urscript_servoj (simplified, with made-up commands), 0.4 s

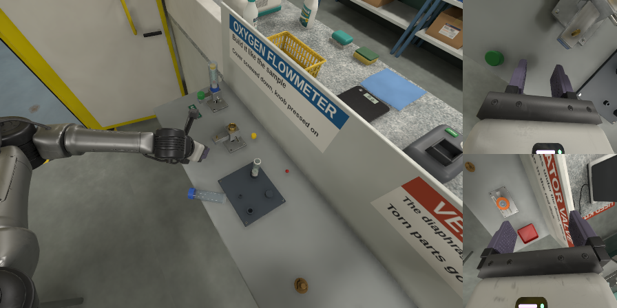R joints 62 111 -30 141 -72 78 -13, 290 -402 367, 46 6 -88, 71 -63 33, 94. L joints 56 66 -78 123 -141 66 66, 480 312 53, 52 1 -86, 1 -100 0, 44. Torso joints 359. Base. Head 30 59. Camera 219 34 633, 44 26 -86, 50 -87 0
right: servoj([1.0806, 1.9363, -0.5321, 2.4658, -1.2578, 1.3585, -0.2271])
right: rq_move(0)
left: servoj([0.9813, 1.1528, -1.3681, 2.1456, -2.4526, 1.1562, 1.1530])
left: rq_move(135)
set_torso([0.359])
set_base([0.000, 0.000, 0.0000])
set_head([0.5251, 1.0307])

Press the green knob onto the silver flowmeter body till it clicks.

left: servoj([0.9718, 1.1981, -1.3372, 2.1214, -2.4404, 1.1763, 1.2184])
